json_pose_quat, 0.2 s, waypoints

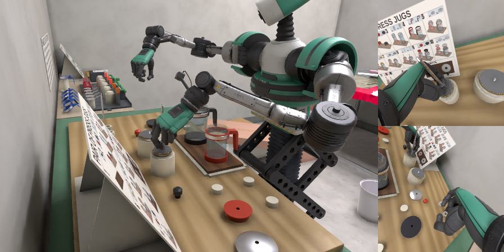R 512 -278 225, -1 0 -100, 77 64 0, 11, tips 17 28 106, 17 66 108, 7 43 74, -10 40 66, -22 39 60. L 567 106 121, 8 -30 -95, -96 -26 0, 8, tips 14 -36 124, 23 -58 125, 6 -59 125, -10 -43 56, -22 -42 51. Base. Camera 799 831 466, -38 -85 -36, -92 40 1
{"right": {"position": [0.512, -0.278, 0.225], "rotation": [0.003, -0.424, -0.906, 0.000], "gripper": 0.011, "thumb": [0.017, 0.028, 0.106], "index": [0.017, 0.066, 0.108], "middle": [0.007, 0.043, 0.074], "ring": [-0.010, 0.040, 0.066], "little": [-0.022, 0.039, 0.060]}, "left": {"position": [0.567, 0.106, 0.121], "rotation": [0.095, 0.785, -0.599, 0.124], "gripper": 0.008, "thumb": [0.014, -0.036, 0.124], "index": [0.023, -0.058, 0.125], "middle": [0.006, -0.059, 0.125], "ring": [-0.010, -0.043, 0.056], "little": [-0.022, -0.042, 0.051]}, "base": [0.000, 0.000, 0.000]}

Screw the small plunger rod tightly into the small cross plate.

{"right": {"position": [0.512, -0.278, 0.224], "index": [0.017, 0.067, 0.107], "little": [-0.021, 0.039, 0.060]}, "left": {"position": [0.566, 0.105, 0.119], "rotation": [0.063, 0.903, -0.399, 0.143], "gripper": 0.000, "thumb": [0.016, -0.052, 0.118], "index": [0.022, -0.051, 0.122], "middle": [0.006, -0.051, 0.121], "little": [-0.021, -0.041, 0.051]}}
